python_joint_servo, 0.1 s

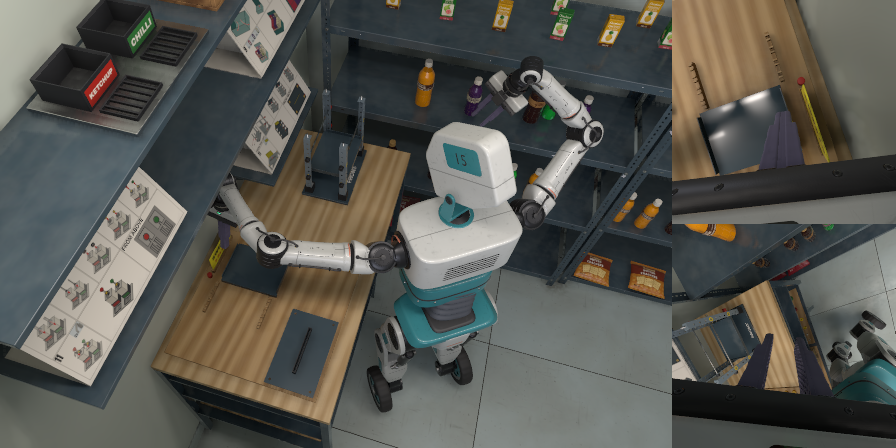R joints 131 55 -74 99 -59 109 125, 382 -230 452, 29 25 -92, -86 -35 -37, 32. L joints 122 73 -126 64 -94 100 119, 370 669 150, -24 20 -95, 73 68 -4, 0. Torso joints 389. Base. Camera -663 596 1727, 52 -17 -83, -31 -95 -1
right.servo_j([2.289, 0.953, -1.297, 1.726, -1.033, 1.910, 2.185])
right.gripper.move(0.032)
left.servo_j([2.128, 1.282, -2.207, 1.115, -1.645, 1.747, 2.078])
left.gripper.move(0.000)
torso.move(0.389)
base.move(0.000, 0.000, 0.000)

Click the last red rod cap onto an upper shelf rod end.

right.servo_j([2.288, 0.952, -1.298, 1.726, -1.033, 1.910, 2.185])
left.servo_j([2.022, 1.265, -2.160, 0.945, -1.677, 1.670, 1.966])
left.gripper.move(0.034)
base.move(0.000, 0.000, 0.001)
